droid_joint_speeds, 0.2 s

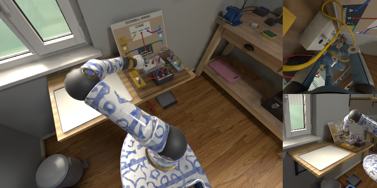R joints -50 58 -60 108 -25 15 99, 608 -137 942, 42 -73 -55, 28 -47 84, 17, tips 0 29 102, 11 2 137, -11 2 137. Torso joints 527. Base. Camera 6 126 1539, 51 -19 -84, -35 -94 0

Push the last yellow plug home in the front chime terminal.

[0.01, 0.09, 0.03, -0.02, 0.04, -0.03, 0.04, 0.98, 0.000, 0.000, 0.000, 0.000, 0.000, 0.000, 0.000, 0.000, 0.000, 0.000, 0.000, 0.000, 0.00]
